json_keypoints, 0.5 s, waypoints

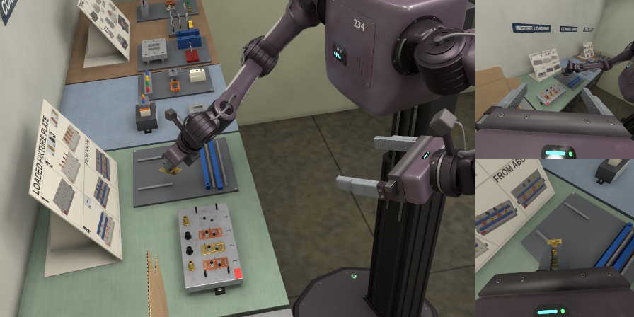R 524 -270 86, 36 -52 -77, -85 -53 -3, 9. L 354 369 458, 43 -86 -29, -89 -45 3, 110. Base. Camera 781 919 991, -29 -74 -60, -91 41 -7
{"right": {"points": [481.8, -207.7, 179.2, 536.5, -263.0, 86.7, 512.3, -278.0, 85.7]}, "left": {"points": [302.4, 471.4, 493.2, 295.7, 339.1, 460.3, 411.5, 398.1, 456.5]}, "base": [0.0, 0.0, 0.000]}

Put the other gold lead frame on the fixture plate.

{"right": {"points": [424.8, -81.4, 171.5, 502.0, -107.4, 82.8, 493.2, -125.4, 82.7]}, "left": {"points": [302.5, 471.2, 493.3, 295.9, 339.0, 460.2, 411.7, 397.9, 456.6]}}
